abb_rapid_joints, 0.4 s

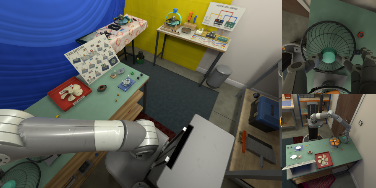R joints -48 50 13 69 -33 71 29, 461 562 90, 3 1 -100, 97 24 3, 36, tips 0 -31 175, 30 103 172, 0 28 177, -30 101 173. Torso joints 717. Base. Camera -13 100 777, 37 -46 -81, -78 -63 0
MoveAbsJ [-47.5,50.5,13.1,69.2,-32.6,71.1,28.5], vmax, fine, tool0;
g_MoveTo 36.2;
Set_thumb [0.0,-31.4,174.9];
Set_index [30.3,103.4,172.4];
Set_middle [0.0,28.1,176.9];
Set_ring [-30.3,101.0,173.2];
Set_torso [717.4];
Set_base [0.0,0.0,0.0];

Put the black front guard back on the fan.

MoveAbsJ [-49.6,38.7,14.3,82.1,-30.9,70.2,33.3], vmax, fine, tool0;
g_MoveTo 21.8;
Set_thumb [0.0,-13.1,169.0];
Set_index [30.3,96.9,175.8];
Set_middle [0.0,1.9,167.8];
Set_ring [-30.3,95.5,175.9];
